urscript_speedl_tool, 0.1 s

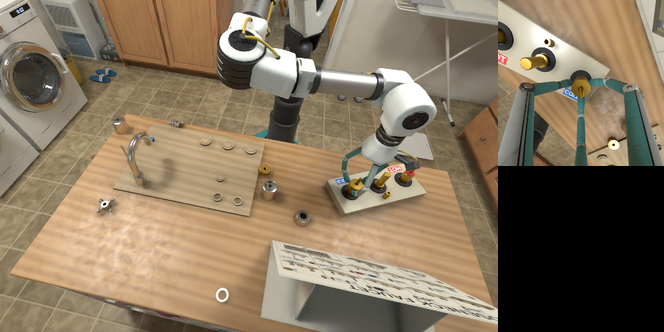R 351 620 394, 0 100 -1, -96 0 -27, 37, tips 0 -27 199, 24 13 199, -18 10 199. Base. Camera 698, 4 81 59, 100 -5 0

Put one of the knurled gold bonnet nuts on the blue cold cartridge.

speedl(in_tool([0.003, -0.001, 0.010, 0.00, 0.00, 0.00]), a=5)
rq_move(196)
set_thumb([0.000, -0.018, 0.002])
set_index([0.006, 0.013, -0.002])
set_middle([-0.004, 0.012, -0.003])
set_base([0.000, 0.000, 0.00])
